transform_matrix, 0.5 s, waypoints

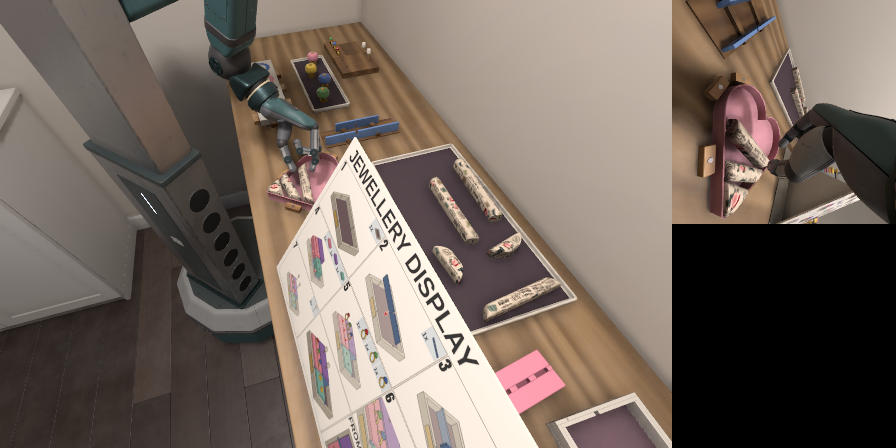R 14 -380 932, -47 -32 -82, 53 -85 2, 12, tips 15 28 124, 15 67 125, 7 43 70. Base. Camera -379 -699 1396, 51 31 -80, 50 -87 -2
matrix: 0.706 0.526 -0.475 0.014 0.421 -0.850 -0.316 -0.380 -0.570 0.023 -0.821 0.932; gripper: 0.012; thumb: 0.015 0.028 0.124; index: 0.015 0.067 0.125; middle: 0.007 0.043 0.070
base: 0.000 0.000 0.000

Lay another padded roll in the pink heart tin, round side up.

matrix: 0.704 0.530 -0.473 0.015 0.424 -0.847 -0.319 -0.390 -0.570 0.024 -0.822 0.929; gripper: 0.013; thumb: 0.015 0.027 0.125; middle: 0.006 0.043 0.074
